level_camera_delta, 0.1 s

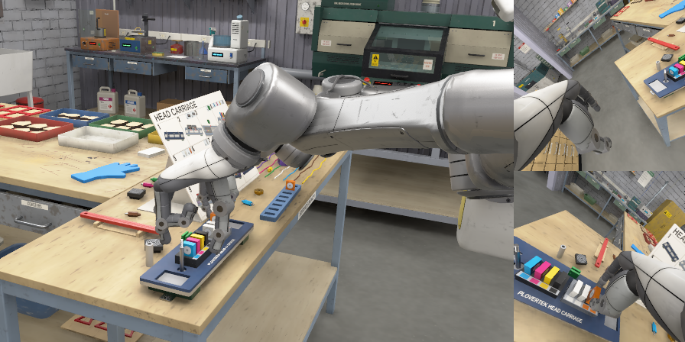R -67 457 1079, 0 100 0, -91 0 42, 11, tips 15 31 134, 17 67 135, 7 49 68, -11 47 60. L -76 322 663, 0 100 0, 97 0 -25, 37, tips 13 -14 134, 16 -88 136, 7 -47 80, -11 -43 71. Base. Camera 551, 2 31 95, 100 -5 0

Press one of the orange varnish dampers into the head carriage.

R500504500500500500489t502523493i503479492m500500501r500499500 L500500500500500500499t500500500i500500500m500500500r500500500 B500500500
